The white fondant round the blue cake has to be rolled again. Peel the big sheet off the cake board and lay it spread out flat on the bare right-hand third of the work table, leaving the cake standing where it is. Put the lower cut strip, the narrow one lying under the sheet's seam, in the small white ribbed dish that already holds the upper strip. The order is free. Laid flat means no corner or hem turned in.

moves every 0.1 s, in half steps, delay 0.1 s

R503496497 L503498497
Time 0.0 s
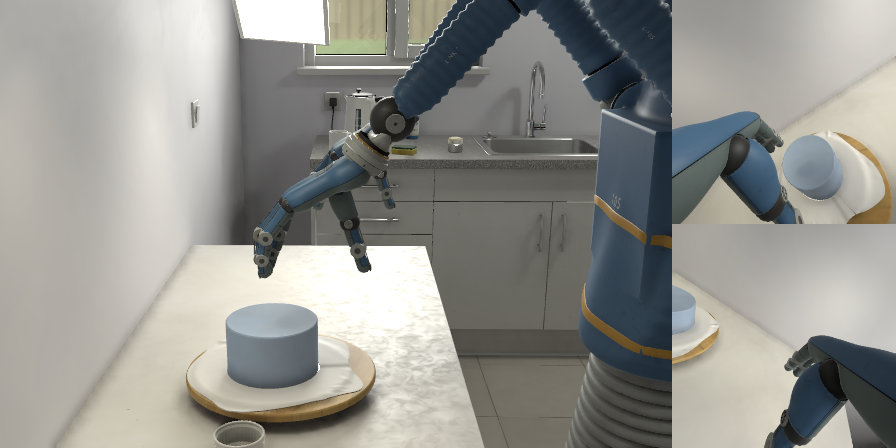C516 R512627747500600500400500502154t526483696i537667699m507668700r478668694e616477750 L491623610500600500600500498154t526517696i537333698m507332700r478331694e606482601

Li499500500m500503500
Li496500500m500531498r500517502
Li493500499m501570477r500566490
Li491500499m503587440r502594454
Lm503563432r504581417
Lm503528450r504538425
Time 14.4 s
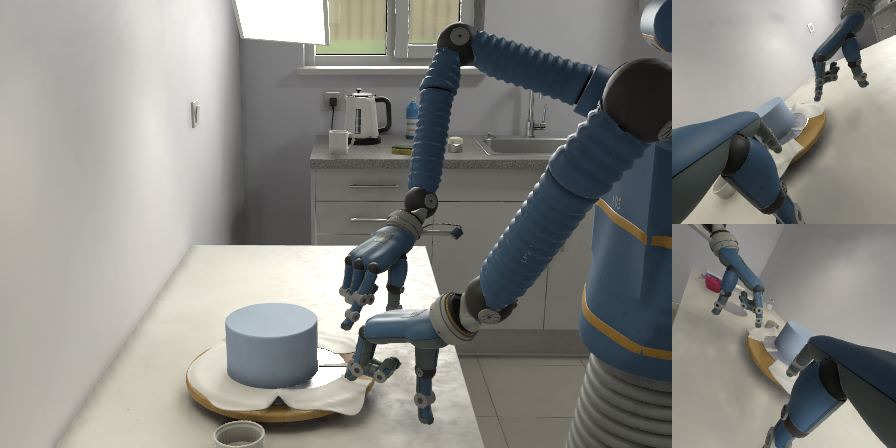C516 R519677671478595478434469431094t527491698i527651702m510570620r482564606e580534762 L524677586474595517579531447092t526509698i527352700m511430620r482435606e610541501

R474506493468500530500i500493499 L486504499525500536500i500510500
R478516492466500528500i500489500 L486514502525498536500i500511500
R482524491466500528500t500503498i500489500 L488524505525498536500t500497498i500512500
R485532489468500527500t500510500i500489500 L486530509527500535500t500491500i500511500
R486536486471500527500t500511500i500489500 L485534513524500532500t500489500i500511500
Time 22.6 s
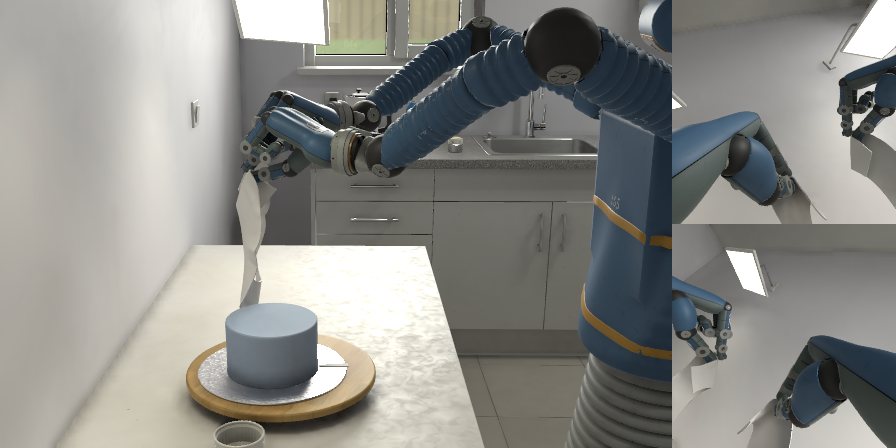C516 R455585709430559461448419471000t526558699i531582700m511572601r481569590e603526798 L457584653427559533554580476000t526445699i531421699m511428601r482431591e585518547

R496510613 L493512613
R496512613498506501500 L490514610e457532604
R496516613500506500500 L492520609e458540603
R496522610500506500500 L492522606e463544602
R495524609501506502500 L492526603e464552603
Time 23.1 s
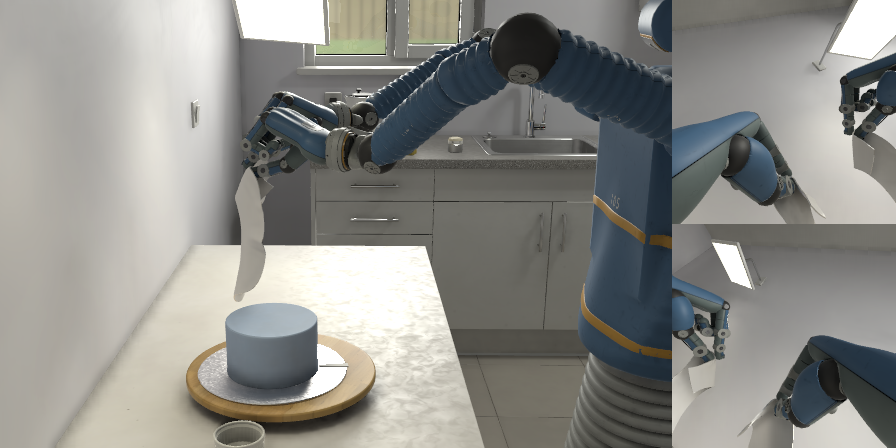C516 R453589735428559463448419473000t526558699i531582700m511572601r481569590e610534810 L454588678427559533554580476000t526445699i531421699m511428601r482431591e578521569

R495528609500506500500 L492532603
R496534608500506500500 L491536601
R496536608500506500500 L493538600503502503500
R498536606500506500500 L493538597
R496536605500506500500e489532499 L493540595
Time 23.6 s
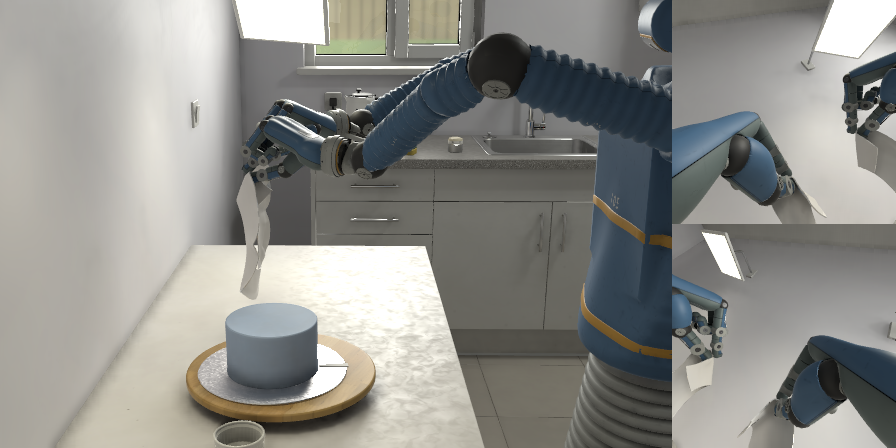C516 R452597760427558465447419475000t526558699i531582700m511572601r481569590e614539814 L451597701427559534554581476000t526445699i531421699m511428601r482431591e573530589

R496532595500506500500e483532496 L494536586500502503500
R497528581e484530493 L496530574
R498516554501504502500 L498518551
R502506527503504500500 L502508524
R504498505
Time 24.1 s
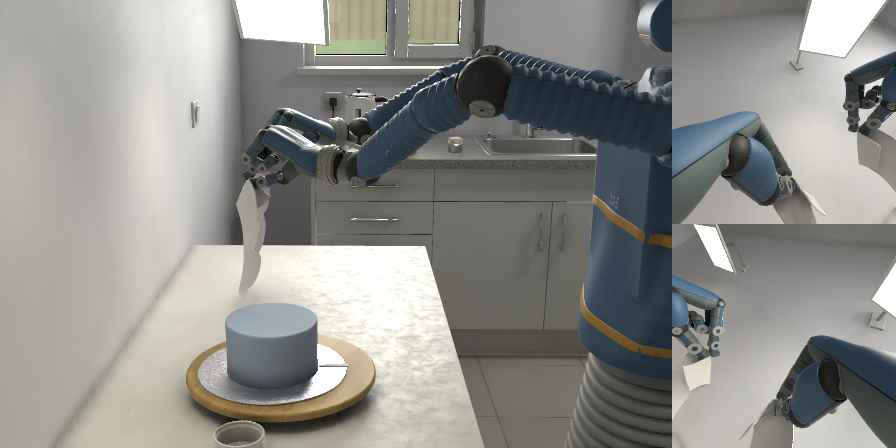C516 R450604777426558467447419477000t526558699i531582700m511572601r481569590e614544816 L449603716427559534553581475000t526445699i531421699m511428601r482431591e572539603

hold
hold
hold
hold
hold
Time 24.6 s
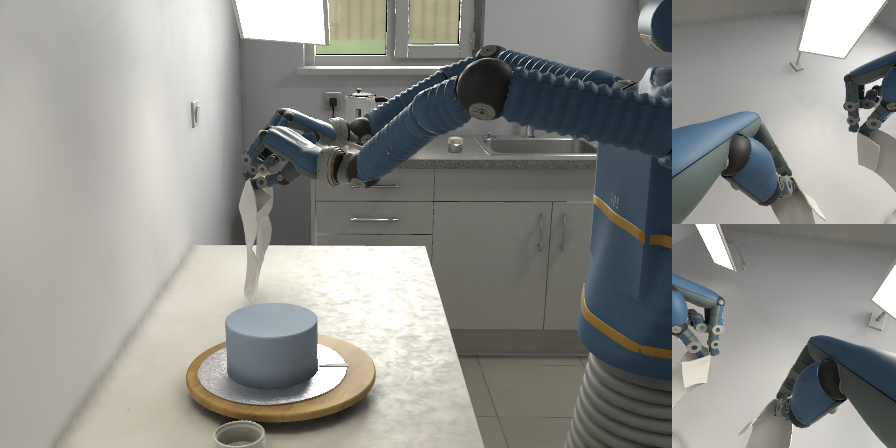C516 R451604777426559468446419477000t526558699i531582700m511572601r481569590e614543816 L450603716426558535553581475000t526445699i531421699m511428601r482431591e572540603

R503494495 L503498495
hold
L502498493
hold
hold
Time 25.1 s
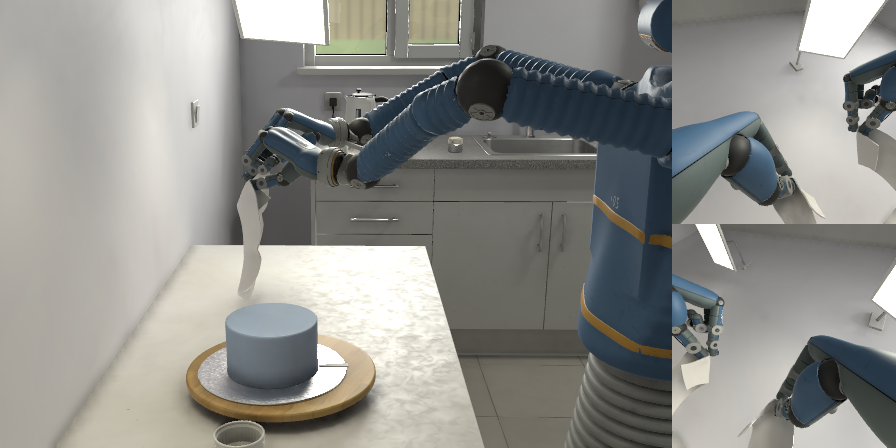C516 R450604776426559468446419477000t526558699i531582700m511572601r481569590e614543816 L449604716426558535553581475000t526445699i531421699m511428601r482431591e572540603

hold
hold
hold
hold
hold
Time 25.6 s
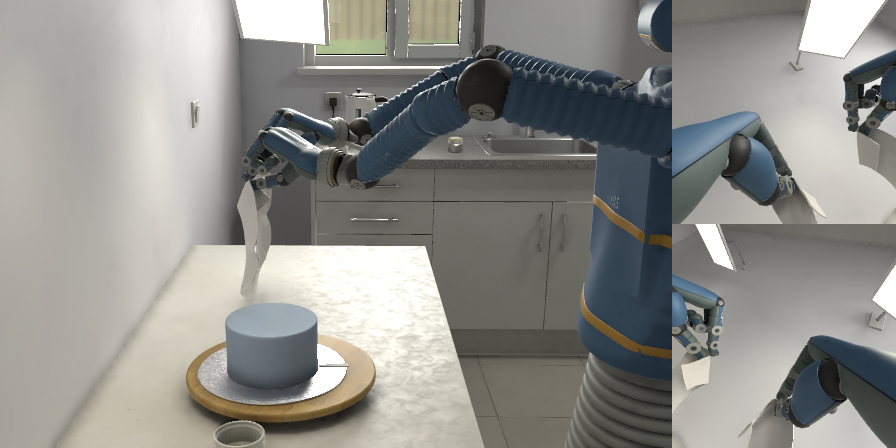C516 R450604776426559468446419477000t526558699i531582700m511572601r481569590e614543816 L449604716426558534553581475000t526445699i531421699m511428601r482431591e572540603

hold
hold
hold
hold
hold
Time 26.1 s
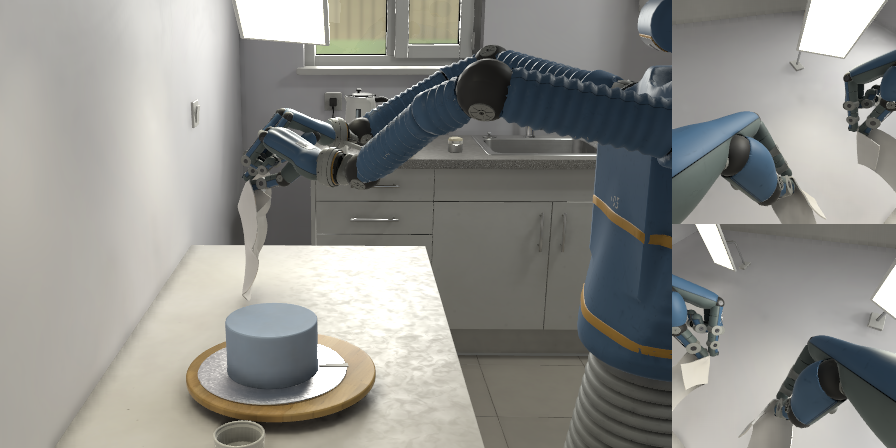C516 R450604776426559468446419477000t526558699i531582700m511572601r481569590e614543816 L449604716426558534553581475000t526445699i531421699m511428601r482431591e572540603

hold
hold
hold
hold
hold
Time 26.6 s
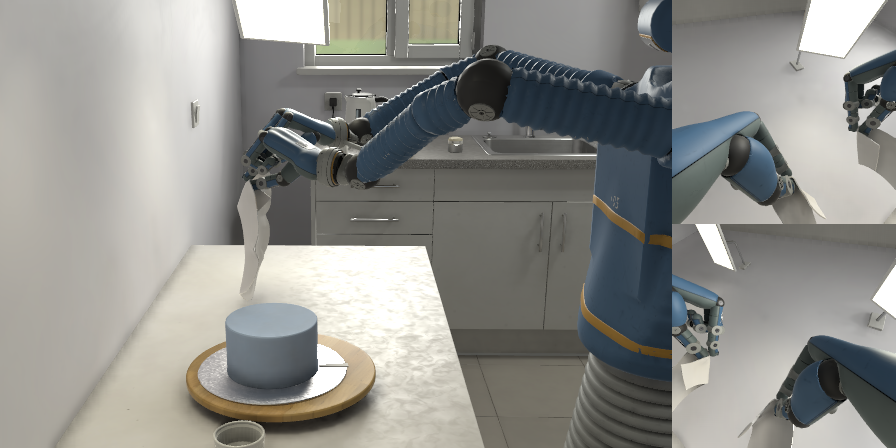C516 R450604776426559468446419477000t526558699i531582700m511572601r481569590e614543816 L449604716426558534553581475000t526445699i531421699m511428601r482431591e572540603

hold
hold
hold
hold
hold
